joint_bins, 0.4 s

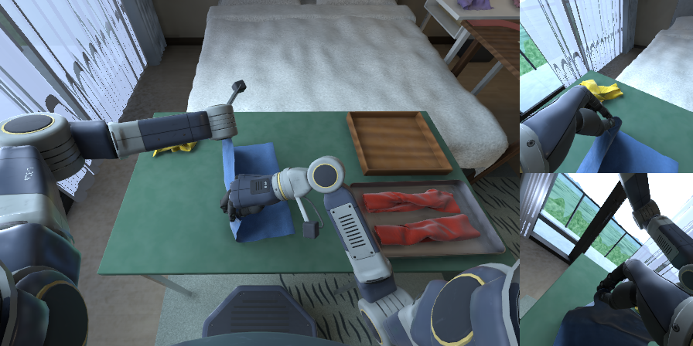R joints 35 11 -58 111 64 -83 -53, 296 61 944, -1 41 -91, -3 91 41, 0, tips 14 38 125, 25 48 125, 6 52 127, -10 43 56, -22 42 51. L joints 25 76 -103 83 32 -77 138, 597 117 922, 40 -26 -88, -56 -83 0, 0, tips 17 -38 125, 17 -51 126, 6 -45 62, -10 -43 56, -22 -42 51. Torso joints 599. Base. Head 0 57. Camera 72 0 1451, 56 0 -83, 0 -100 0

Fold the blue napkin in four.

154 112 143 119 140 98 89 1 128 128 128 128 128 128 128 128 128 128 128 128 128 128 128 97 122 137 100 132 120 126 0 128 128 128 128 128 128 128 128 128 128 128 128 128 128 128 128 128 128 128 128 128
